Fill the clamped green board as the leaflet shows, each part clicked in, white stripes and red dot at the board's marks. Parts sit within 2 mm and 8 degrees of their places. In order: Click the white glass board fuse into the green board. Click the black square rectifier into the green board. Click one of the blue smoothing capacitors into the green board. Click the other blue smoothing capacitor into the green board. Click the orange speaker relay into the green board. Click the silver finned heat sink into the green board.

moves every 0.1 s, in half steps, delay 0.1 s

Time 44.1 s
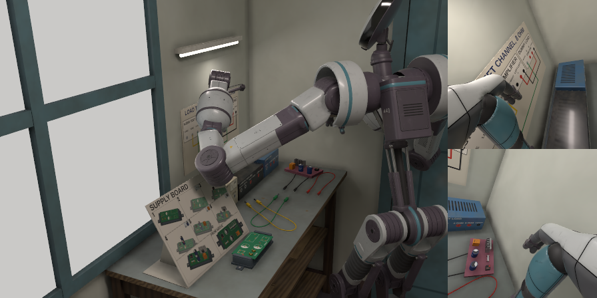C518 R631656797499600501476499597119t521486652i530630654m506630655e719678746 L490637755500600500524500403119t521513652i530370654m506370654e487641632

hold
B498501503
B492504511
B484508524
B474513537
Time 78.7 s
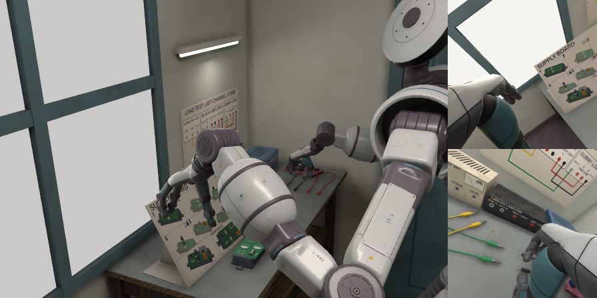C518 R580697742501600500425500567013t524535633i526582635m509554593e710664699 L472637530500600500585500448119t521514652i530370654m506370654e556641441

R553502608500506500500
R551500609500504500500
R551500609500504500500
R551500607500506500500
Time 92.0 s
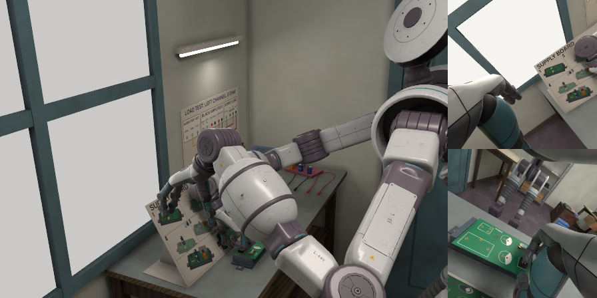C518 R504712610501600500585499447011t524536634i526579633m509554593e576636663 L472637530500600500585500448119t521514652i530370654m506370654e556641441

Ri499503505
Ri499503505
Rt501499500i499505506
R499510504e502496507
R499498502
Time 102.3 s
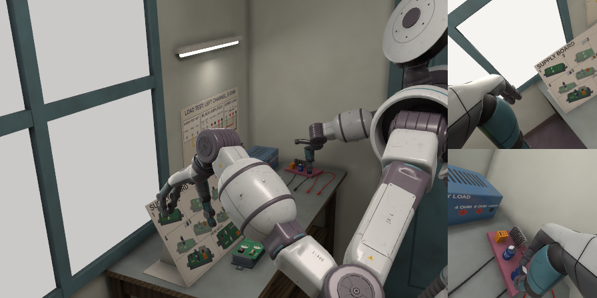C518 R601709801500600507506493600009t521537653i524577655m509555591e700621728 L472637530500600500585500448119t521514652i530370654m506370654e556641441

R500478500t503524492i504478492m500500496
R499454498t503523493i504478492m500500496
R491428487500498500500m500500496
R483418468500494500500m500500496
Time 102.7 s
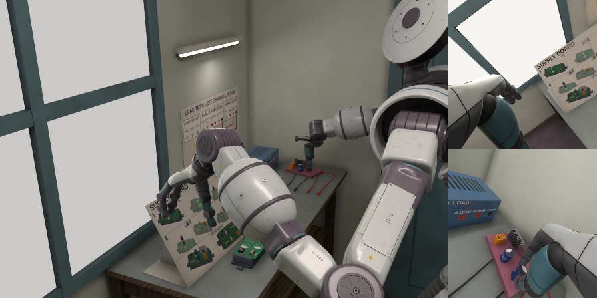C518 R600703801500600507506493600007t521538653i525577655m509554586e702620728 L472637530500600500585500448119t521514652i530370654m506370654e556641441

R467434438500482500500t503520494i503480493m500500496
R458462412498468499500t503523493i503478492m500500496
R449484399498452499500m500500497e523476499
R448492397498444499500m500501498
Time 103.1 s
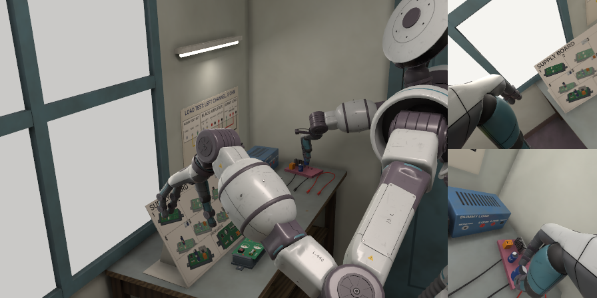C518 R594691787499600507490493599007t521538653i524577655m509554581e706614729 L472637530500600500585500448119t521514652i530370654m506370654e556641441

R448498397498438499500m500501498
R448502395498436501500
R448502395498436501500
R448500395498438501500
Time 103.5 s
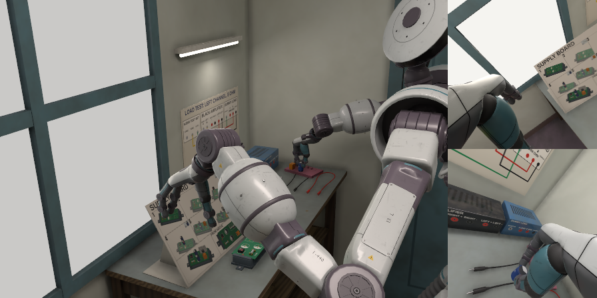C518 R583691766497600507450493586008t521538653i524577655m509555579e710611728 L472637530500600500585500448119t521514652i530370654m506370654e556641441

R446502394498438501500
R446502394498436501500e491498503
R446502394498436501500e484500506
R446500396498436501500
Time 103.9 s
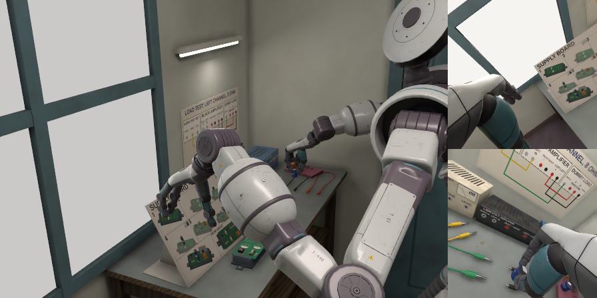C518 R573691745495600505419493558008t521538653i524577655m509555578e710611728 L472637530500600500585500448119t521514652i530370654m506370654e556641441

R446500394498436501500
R444500393498438501500
R444500393498438501500
R444502393498436499500
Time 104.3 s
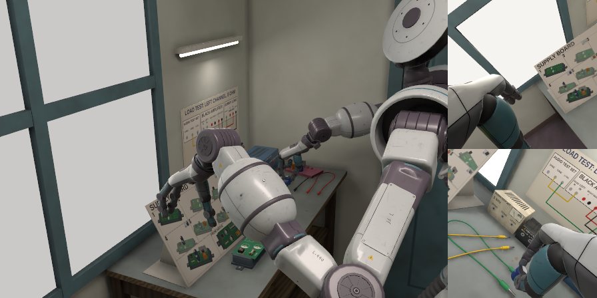C518 R563691723493600502402493519008t521538653i524577655m509555578e704613729 L472637530500600499585500448119t521514652i530370654m506370654e556641441

R444500395498436499500
R444502393496436499500e427522507
R444500395496438499500t504523493m500501500e419524505
R444500393498438499500e410528502
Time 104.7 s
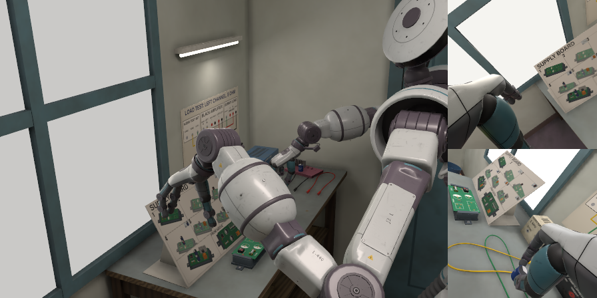C518 R553691702493600499403493475008t521538653i524577655m509555578e692618730 L472637530500600499585500448119t521514652i530370654m506370654e556641441

R444502393498436499500
R445500392498436499500
R444498393498438499500
R444500393498438499500
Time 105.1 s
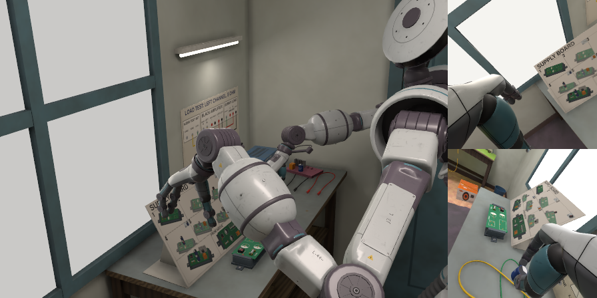C518 R542691681494600496423493437008t521538653i524577655m509556578e674625730 L472637530500600499585500448119t521514652i530370654m506370654e556641441

R444500393498438499500e375530473
R445500392499438498500e370524467
R445498392501438498500e366520460
R447500392501438498500e365520449
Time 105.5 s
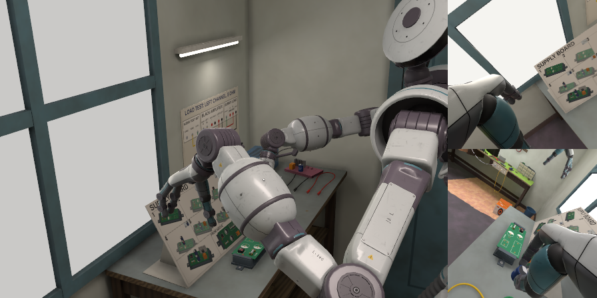C518 R532691660497600494456493410008t521538653i524577655m509556578e650631725 L472637530500600499585500448119t521514652i530370654m506370654e556641441

R446498394500438500500e363516440
R446498394498440499500e362510431
R447504392501442498500e366508424
R448510395501448498500e374504418
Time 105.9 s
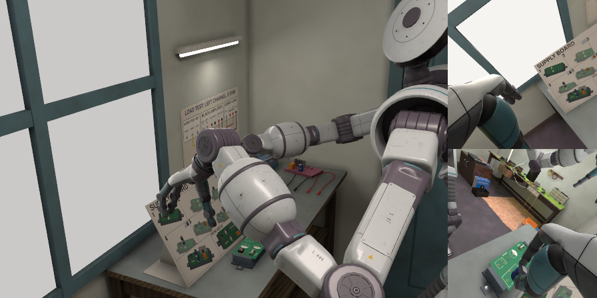C518 R521691638500600492498492400008t521538653i524577655m509556578e623635713 L472637530500600499585500448119t521514652i530370654m506370654e556641441

R452520404500462500500e398506421
R461530421500478500500t505523493
R477538451502490501500
R492538479
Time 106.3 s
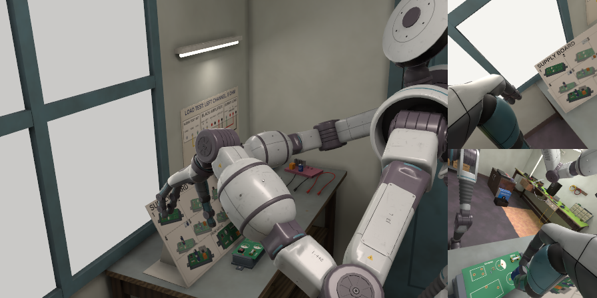C518 R513696620502600493521492403008t522538653i524577655m509556578e602636697 L472637530500600499585500448119t521514652i530370654m506370654e556641441

R499528498
hold
hold
R500498500500500500500
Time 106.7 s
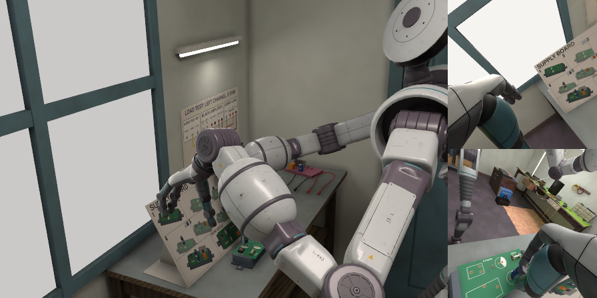C518 R512700619502600493522493403008t522538653i524577655m509556578e600639694 L472637530500600500585500448119t521514652i530370654m506370654e556641441

hold
R500500500
R502502499500504500500
R502506499500506500500
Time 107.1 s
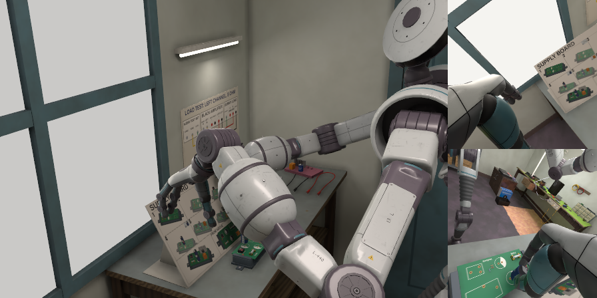C518 R512700619502600493522493403008t522538653i524577655m509556578e600639694 L472637530500600500585500448119t521514652i530370654m506370654e556641441

R502508499
R500508500
R500510500
R500512500
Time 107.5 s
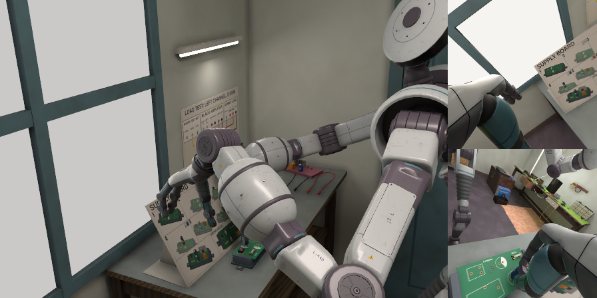C518 R512702619501600493519493402008t522538653i524577655m509556578e601640694 L472637530500600500585500448119t521514652i530370654m506370654e556641441

R500510500
R500512500
R500514500
R500516500
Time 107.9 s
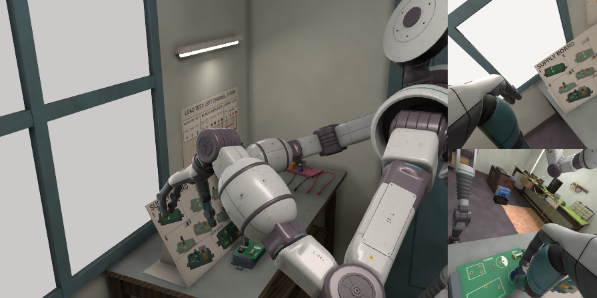C518 R512703619501600493520493402008t522538653i524577655m509556578e601640693 L472637530500600500585500448119t521514652i530370654m506370654e556641441

R502518501
R502518501
hold
R499512502
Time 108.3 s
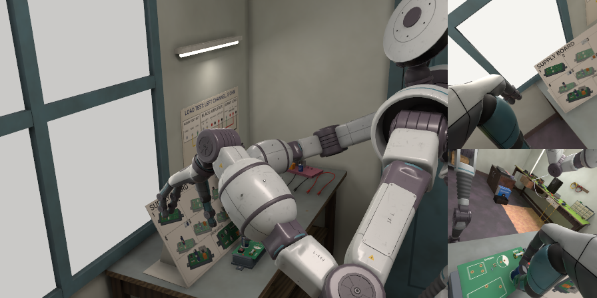C518 R513704619501600493520493402008t522538653i524577655m509556578e601641693 L472637530500600500585500448119t521514652i530370654m506370654e556641441

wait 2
R499506502t501512497i501489497
R499502502t500501500i500499500
R498500501t500499500i500501500
hold
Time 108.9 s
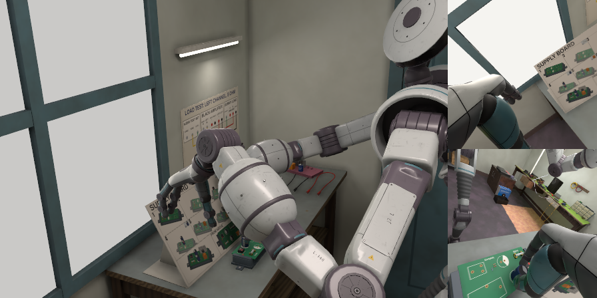C518 R513704619501600493520493402010t522537653i524578655m509556578e601641693 L472637530500600500585500448119t521514652i530370654m506370654e556641441

Rt500499500
R500498500t500499500i500500499
R501478502t500495500i499504500m500500501e499486510
R505456512500502500500t500494500i499506500m500499506e504476522
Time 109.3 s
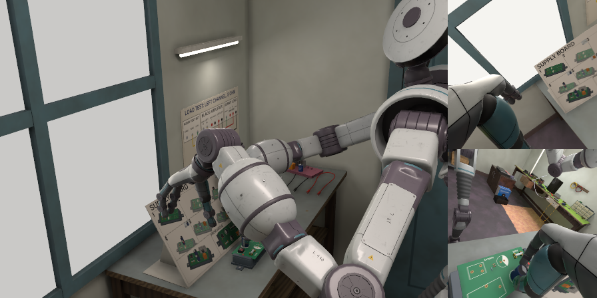C518 R512704619501600493519493402012t522535653i524580655m509556579e601641693 L472637530500600500585500448119t521514652i530370654m506370654e556641441

R517446541500508500500t499496500m500500507e527472543
R531452572500516500500i500502500m500500507e557478561
R543468601498532499500e590486575
R548482612498544499500t500501500m500500503e610492579
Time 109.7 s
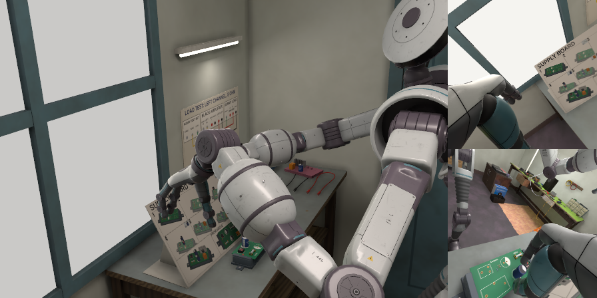C518 R516694628501600494512494401020t521531653i523585655m509556586e606636701 L472637530500600500585500448119t521514652i530370654m506370654e556641441

R549494615498552499500m500500503e624494575
R548500612500554500500e626492567
R548498612500556500500m500500502e626486559
R550502611500556500500m500500502e626484553
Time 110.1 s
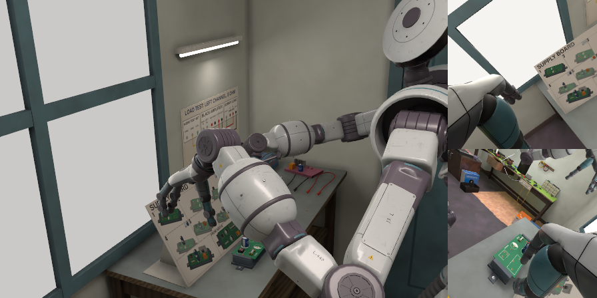C518 R526692651498600494476494403019t521531653i523585655m509555590e629634716 L472637530500600500585500448119t521514652i530370654m506370654e556641441

R550500613499556502500e625480544
R550502613499556502500m500499502e621476536
R547502614499556502500e616472531
R548502612500556500500e610470525
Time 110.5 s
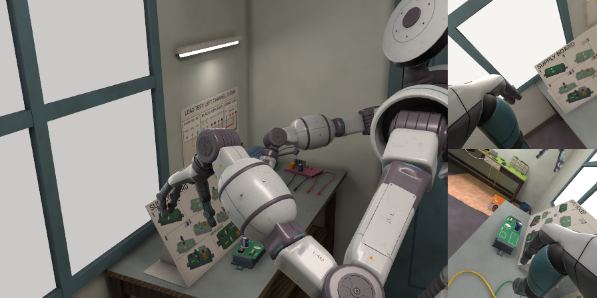C518 R535692674496600495441493420018t522532653i523585655m509555592e654630726 L472637530500600500585500448119t521514652i530370654m506370654e556641441

R548502611500556500500e605468519
R548498611499556502500e598464513
R550502611499556502500e593464509
R548500612502556501500
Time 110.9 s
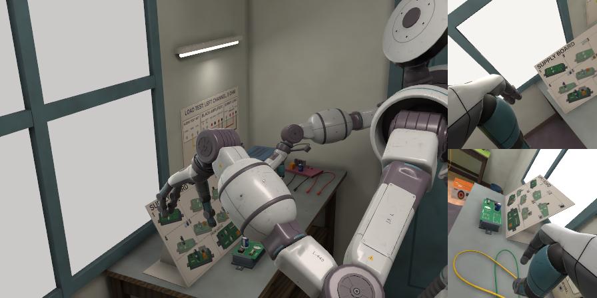C518 R545692699494600496412493453018t522532653i523585655m509554593e680622731 L472637530500600500585500448119t521514652i530370654m506370654e556641441

R550502613502556501500
R548500611502556501500
R548500611502556501500
R548502611502556501500
